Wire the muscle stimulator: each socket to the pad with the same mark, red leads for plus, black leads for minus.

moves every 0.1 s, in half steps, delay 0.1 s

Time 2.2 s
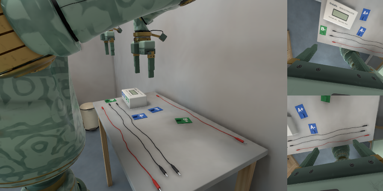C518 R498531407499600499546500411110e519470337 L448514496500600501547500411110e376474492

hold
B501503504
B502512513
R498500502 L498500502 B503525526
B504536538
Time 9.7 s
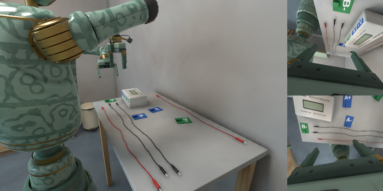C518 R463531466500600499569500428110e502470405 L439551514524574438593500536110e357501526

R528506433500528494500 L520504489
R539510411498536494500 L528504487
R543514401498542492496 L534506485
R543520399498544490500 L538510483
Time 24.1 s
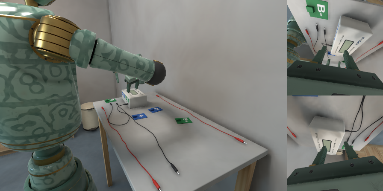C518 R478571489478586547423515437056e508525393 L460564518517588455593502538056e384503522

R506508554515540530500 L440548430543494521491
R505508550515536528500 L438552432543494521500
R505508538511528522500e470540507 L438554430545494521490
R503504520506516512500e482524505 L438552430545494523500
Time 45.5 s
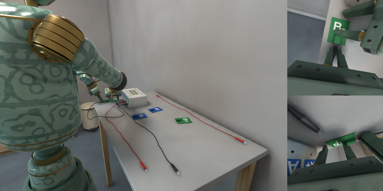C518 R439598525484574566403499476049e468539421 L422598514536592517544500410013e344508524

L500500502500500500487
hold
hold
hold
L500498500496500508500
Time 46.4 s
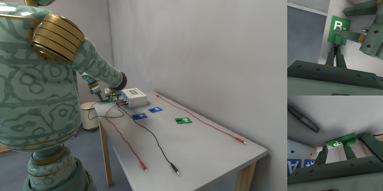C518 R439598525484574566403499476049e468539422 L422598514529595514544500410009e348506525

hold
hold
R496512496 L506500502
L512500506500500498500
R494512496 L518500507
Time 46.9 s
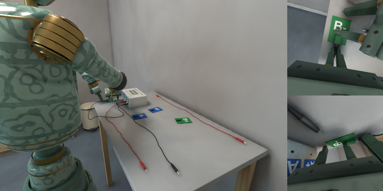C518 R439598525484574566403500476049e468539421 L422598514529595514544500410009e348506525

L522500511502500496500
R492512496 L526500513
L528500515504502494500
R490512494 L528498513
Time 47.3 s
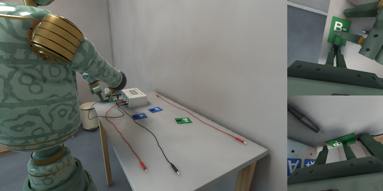C518 R439598525485574566403500477048e468539421 L423598515528595514544500410009e349506525

L524498511
hold
hold
R494514496 L508498504502502496500
R498514498 L500500500500504498500
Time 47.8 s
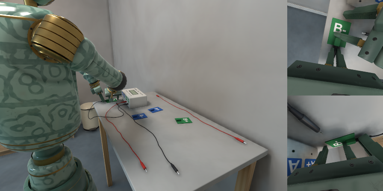C518 R439598525485574566403501477048e468539421 L424598515529595514544500410009e350506525

L498500498
hold
hold
L500500496498500500513
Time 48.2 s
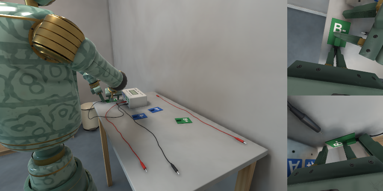C518 R439598525484574566403499477049e468538421 L424598515530595514543500409009e349506525

hold
hold
hold
R500502498 L498494502
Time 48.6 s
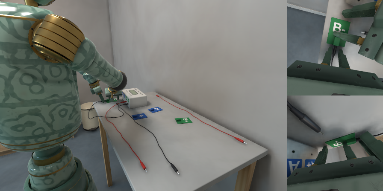C518 R439598525484574566403499476049e468538422 L424598515529595513543499410022e349506525

R502486498 L496484500
R506464492 L490464494
R509446482 L482444485
R517436473 L477446475498486502500
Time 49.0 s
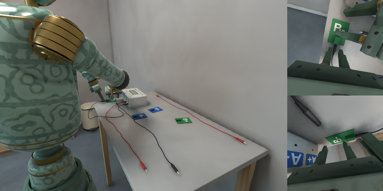C518 R440594524484574565403500476050e471537421 L422593514530595513543499410022e347504525

R523428473 L481470469496466502500
R532424483500498500500 L491492466494450504500
R540424495 L503500468494444504500
R548426503500496500500 L515500472494444502500
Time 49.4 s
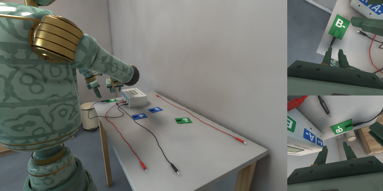C518 R446579520484574565403501476050e483532418 L419587508524596517564498423022e345502524

R554430504 L525500477492444502500
R562440504500496500513 L534500483492444502500
R570450506500494500500 L538500485492444502500
R578460508500494500512 L538498485494446502503
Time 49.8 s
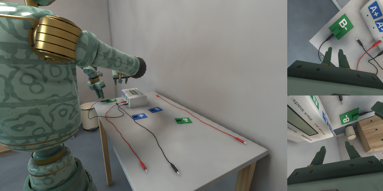C518 R456567520483574565404501474063e491523417 L424587504516597520587496451022e356506525

R580466508500494500500 L538500485494446502500
R580470508500494500513 L538500485492444502500
R582472508500494500500 L538502487492444502500
R582482506500496500500 L548504491494446502500
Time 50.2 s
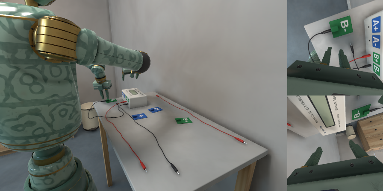C518 R474559522479574563405500469088e495518415 L433587501505598518600496495025e369509524

R584496506500496500500 L572510496494446502500
R576508506500496500500 L582514498494450502500
R560512506500496500500 L576514502494460502500
R534510505500498498503 L550510503496474500500
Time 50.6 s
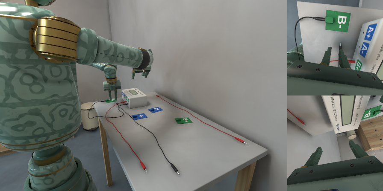C518 R490558524477574563406500466088e494515417 L445589500497599514596499529025e383514520

R514504502 L522504501
L504500502502496498500
R500498498500500500500 L500498500
hold
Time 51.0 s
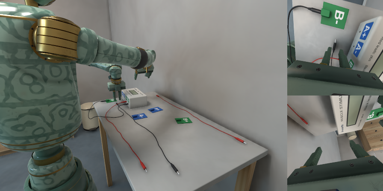C518 R494559524477575562406500465091e493514419 L452591500495599512591500540025e389516517

L500498500500502500500
L498500500
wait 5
L498498498
hold
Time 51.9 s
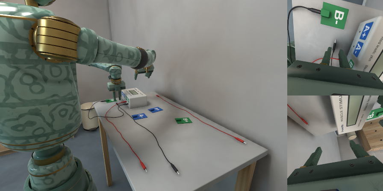C518 R494559524477575562406500465091e493514419 L452591500495599512592500540025e389516517

hold
L500498500
hold
L500502500
L496516500500496500500
L494532502500492500500
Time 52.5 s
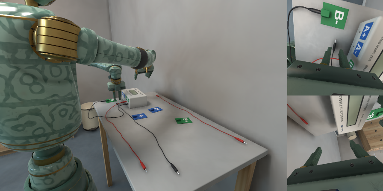C518 R494559524477575562406500465091e493514419 L452591500495599512592500540025e389516517

L494534502
L496528502
L498524500
L500520500
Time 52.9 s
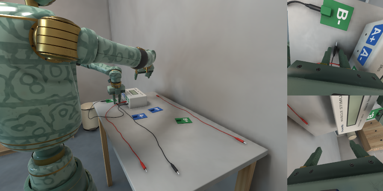C518 R494559524477575562406500465091e493514419 L451598501494599512590500543025e389519516

L500512500
hold
L498506500500500502495
hold
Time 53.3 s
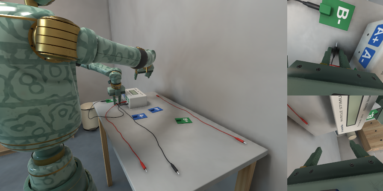C518 R494559524477575562406500465091e492514419 L451599501495599512590499543024e389521516

hold
hold
L498506498500500500481
hold
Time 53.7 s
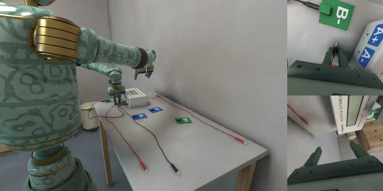C518 R494559524477575562406500465091e493514419 L451599501495599512590499543009e389521516

hold
R500498500
hold
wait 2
R496502498 L494484500500504502500
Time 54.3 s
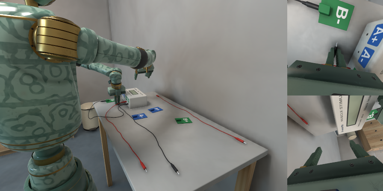C518 R494559524477575562406500465091e492514419 L451599501495599512590499543009e389521516

R492506496 L494464504500510502500
R490508494 L496462512500528500500
R488510492 L496476514500546500500
R486512492 L497486518500556500500
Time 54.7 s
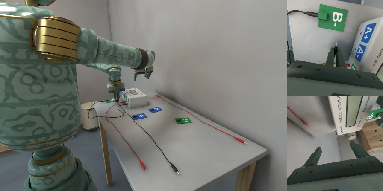C518 R493561524477575562406500465091e493515418 L450594503496599513595500530009e388517518

R484514490 L497488518498556500500
R482516491 L495490518498556502500
R480516489 L495490518500556500500
R480518489 L495490518500556500500
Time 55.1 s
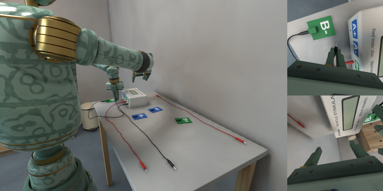C518 R489564522477575562406500465091e495518416 L450591507501599513599500490009e384512520

R482518489 L495490520500556500500
R480516491 L495490520500556500500
R482516491 L495490518500558500500
R482516491 L495490518500558500500
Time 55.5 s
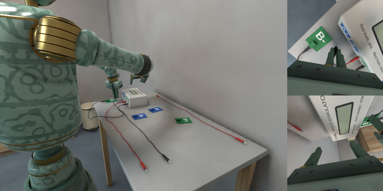C518 R485568520477575562406500465091e496520413 L449590511507599512587500451009e380508522

R486514492 L495492518500556500500
R488512492 L497490518500556500500
R488508494 L494490516500556500500
R490508494 L494490514500554500500
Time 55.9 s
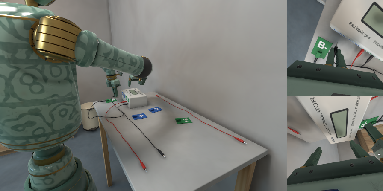C518 R483571518477575562406500465091e496523412 L448588515511599508560500420009e377505524

R492506496 L494492514500546500500
L496494508500528500500
R498500498 L498498504500512500500
hold
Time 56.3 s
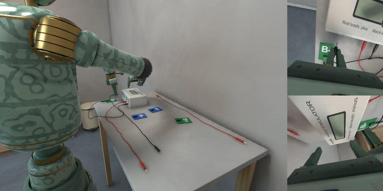C518 R481572518477575562406500465091e496524411 L447587517513599505537500407009e374503524

hold
hold
R496514508 L509510478
R492530516500498500500 L521520459
R489538520 L527526453500500502500
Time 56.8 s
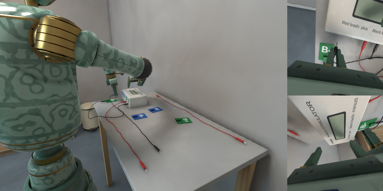C518 R481573518477575562406500465091e496524412 L448587516513599505536500407009e375503524

R490536516 L525526463
R494530510502500500500 L523520479
R498524504 L520514495
R500516500 L516506504
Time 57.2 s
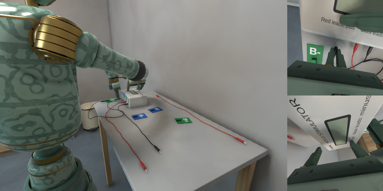C518 R479580522476574562407500464091e489527416 L453593508512599505536500407009e383507522

L514502508
L514500508
L516500508
hold
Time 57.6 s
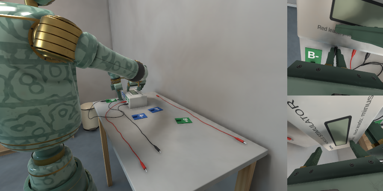C518 R479580522474573563407498464090e489527416 L456593509512599505536500407009e385508521

L506498502
hold
hold
R498514500 L510498504502500496500
R496514498 L516498506
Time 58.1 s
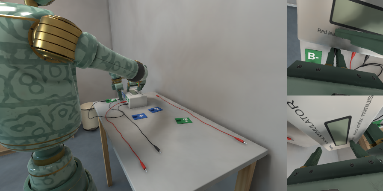C518 R479580522474573563407498464090e489527416 L457594510512599505536500407009e386508520

L520498507
R494514498 L520498507502502496500
L524498509502502494500
R494514500 L528498509502502492500
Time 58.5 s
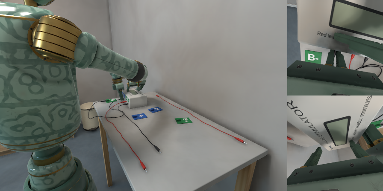C518 R479580522475573563407499464090e489527416 L458594510512599505536500407009e387508520

hold
hold
hold
R498514500 L508498502502500496500
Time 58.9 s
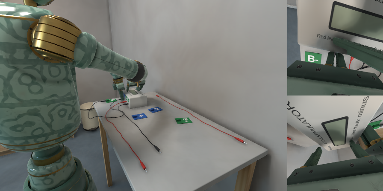C518 R478580522475573563407499464090e489527416 L459594511513599505536500407009e388509519

L498500498500500500500
L496500496
R500514498
hold
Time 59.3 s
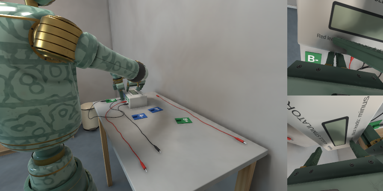C518 R479580522475573563407499464090e490528415 L459594511513599506536501407009e388508520

hold
L496500496498502500513
hold
hold
hold
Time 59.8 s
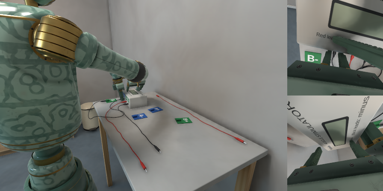C518 R479580522475573563407499464090e490528415 L459594510513599505536500407022e387508520

R500506498 L500492502
R502490498 L498482500
R504476492 L488464496
R507462480 L476442489500498500500
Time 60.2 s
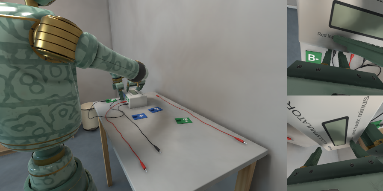C518 R479580521475574563407499464091e490527415 L459592510513599505535500407022e387507520

R515468462496496496500 L470442485494486502500
R520476447492492490500 L474460487484468502500
R528490439486486484500 L480478489476454503500
R532500435481480481500 L482486489472448503500
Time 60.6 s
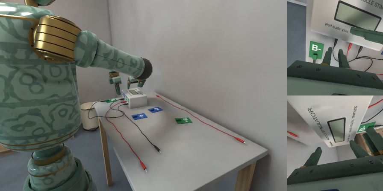C518 R481574516476575561407501463091e498524409 L454583508512599503542498409022e381502523

R532506435477476479492 L482488487472448503503
R534506435477476477500 L480488489472448503500
R534504439477476477485 L480488487472450503500
R532504441477476477500 L482486487474450503500
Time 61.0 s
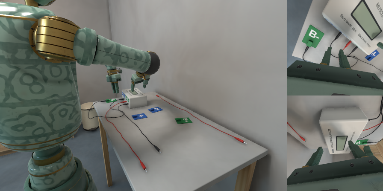C518 R489574502481587546415509448083e505517404 L449579506512598486575482436025e374504524

R530502441475476477489 L482486487474450503500
R532502441475476477500 L482486489474450503500
R532502443477476477488e510472494 L482488489474450503500
R532502443477476477500e510474492 L482486489474450503500
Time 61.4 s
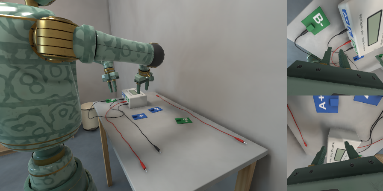C518 R496575489490595528428513432060e508509402 L446576503518595473592474472025e366507525

R534500441477476477489 L482486489472450503500
R534502441475476475500 L482486489472450503500
R532504445477476475488 L484486490474450503503
R532508447477476477500 L484484490474448503500
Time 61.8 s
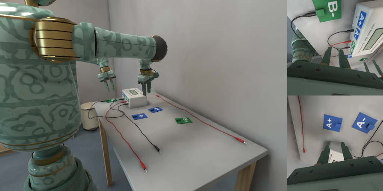C518 R502575479501599515441512420037e510504401 L443574501526589464596474507025e356509525

R532514447477478479500 L484484490474448503500
R532526445479480479500 L484486492474450503500
R532536445481480479500 L484486492472450503500
R530544447481482481500 L484486492474450503500
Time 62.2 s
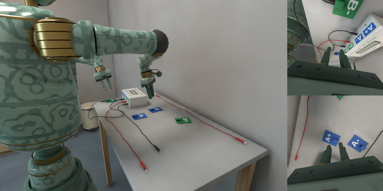C518 R510579467519598499459507409025e511499399 L439570499540582460585483550028e345511523

R527542455484484484500 L484486492474450503500
R521534465488486488500 L486486494476452501500
R513520478492492492500 L488490496482464501500
R506508490 L494494498490484500500
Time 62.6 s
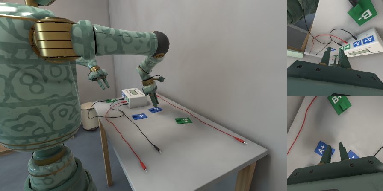C518 R516587457531595491471501404025e512501399 L436568498553575462561497579028e335511521

R500502498500500498500
L500500500500500500500
L500500498
hold
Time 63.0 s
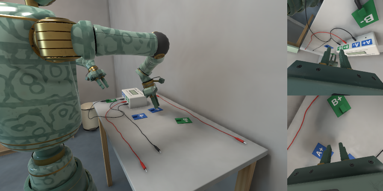C518 R517588456533594490472500404025e512501399 L435567498556574462555500583028e333510520

hold
B500501497
B500502490
B501505479
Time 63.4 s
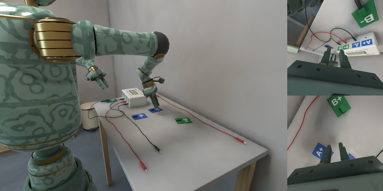C518 R517588456533594490472500404025e512501398 L435567498556574462556500583028e333511520

B501507467
B501510456
B502512447
R500498498 B502514438
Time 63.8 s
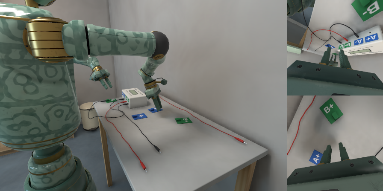C518 R520588447532594487464500407025e510501390 L442567496552574458563500578028e343511527

B503515431
B503516425
B503518420
B503518418
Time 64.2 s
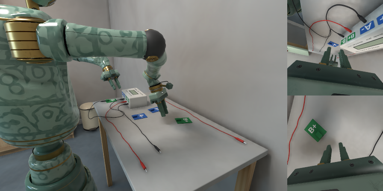C518 R525588426529594482446500416025e504501372 L458567489543574448577500564028e366511539

B503518418
B503518419
B503518421
B503517426
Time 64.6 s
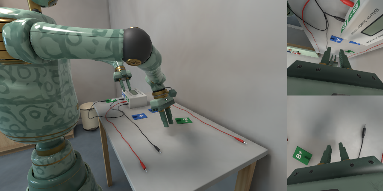C518 R524588399523594475428500431025e491501352 L475567477530574440590500544028e398511547

B503515432
B502513439
B502512447
B502510458
